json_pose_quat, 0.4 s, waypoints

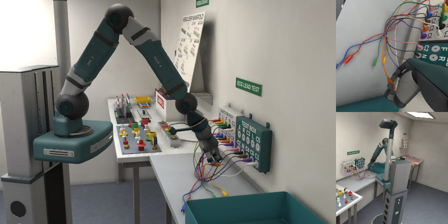R 572 16 140, 40 -56 -73, 36 82 -44, 2, tips 18 34 107, 18 56 108, 6 46 62. Base. Camera 652 -1091 575, -21 95 -22, 98 22 0
{"arm": {"position": [0.572, 0.016, 0.140], "rotation": [0.250, 0.121, 0.922, -0.271], "gripper": 0.002, "thumb": [0.018, 0.034, 0.107], "index": [0.018, 0.056, 0.108], "middle": [0.006, 0.046, 0.062]}, "base": [0.000, 0.000, 0.000]}

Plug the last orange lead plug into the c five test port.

{"arm": {"position": [0.583, 0.031, 0.177], "rotation": [0.252, -0.026, 0.918, -0.305], "gripper": 0.000, "thumb": [0.018, 0.043, 0.102], "index": [0.020, 0.048, 0.103]}}
